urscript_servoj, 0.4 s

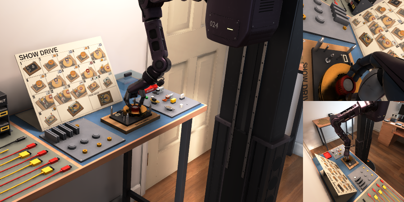R joints -33 74 -57 105 137 57 -30, 120 -406 57, 1 -2 -100, 81 -58 2, 24, tips 4 19 103, 22 56 105, 6 56 104, -8 34 51, -18 33 46. Torso joints 914. Base. Camera 1024 763 754, -59 -69 -41, -78 63 6
servoj([-0.5818, 1.2942, -0.9988, 1.8327, 2.3956, 0.9959, -0.5204])
rq_move(179)
set_thumb([0.004, 0.019, 0.103])
set_index([0.022, 0.056, 0.105])
set_middle([0.006, 0.056, 0.104])
set_ring([-0.008, 0.034, 0.051])
set_little([-0.018, 0.033, 0.046])
set_torso([0.914])
set_base([0.000, 0.000, 0.0000])

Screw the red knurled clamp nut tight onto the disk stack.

servoj([-0.5779, 1.2858, -0.9887, 1.8586, 2.4554, 1.0307, -0.5278])
rq_move(229)
set_thumb([0.023, 0.059, 0.084])
set_index([0.017, 0.035, 0.097])
set_middle([0.004, 0.035, 0.094])
set_ring([-0.008, 0.035, 0.048])
set_little([-0.018, 0.034, 0.043])
set_base([0.000, 0.000, 0.0001])
